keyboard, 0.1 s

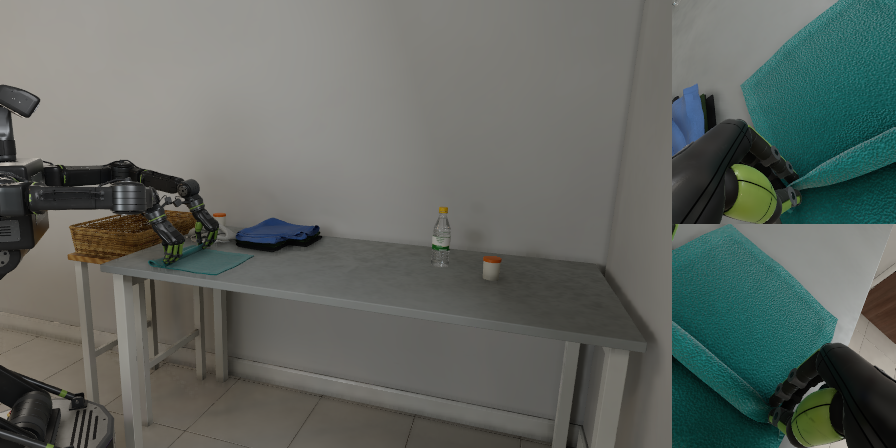R -562 484 1626, -20 97 12, 95 23 -22, 0, tips 16 39 124, 21 53 126, 6 51 124, -12 47 122, -27 49 110. L -498 482 1810, -22 97 12, -95 -24 22, 1, tips 15 -34 125, 21 -51 126, 2 -49 125, -12 -47 122, -27 -49 109. Base. Camera 1314, 0 21 98, 100 -2 0

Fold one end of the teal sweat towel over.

R> d1 e1 l1 thumb -3 -23 12 index 1 19 7 middle -1 15 3 ring 0 11 1 little -2 11 2 L> d1 l1 x1 thumb -3 24 12 index 2 -21 7 middle -2 -16 4 ring -1 -11 1 little -1 -10 1
